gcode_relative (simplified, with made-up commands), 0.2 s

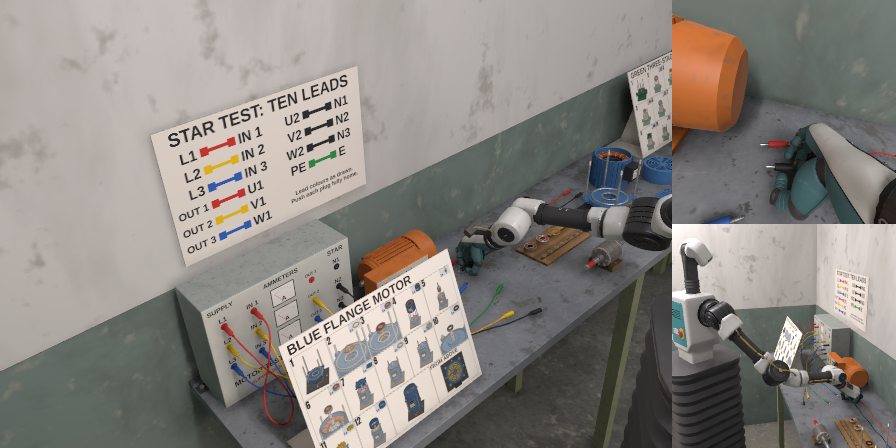R 534 -501 -5, 24 17 -96, 58 -81 0, 11, tips 18 29 106, 18 66 107, 6 43 74, -10 40 66, -21 39 59. Base. Camera 342 872 1004, 32 -79 -52, -94 -32 -9

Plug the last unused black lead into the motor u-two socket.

G91 G1 X0.0 Y0.0 Z0.0 A0.0 B0.0 C0.0 S4.6
M100 (thumb) 0.0 2.1 -0.1
M100 (index) 0.0 -2.5 0.0
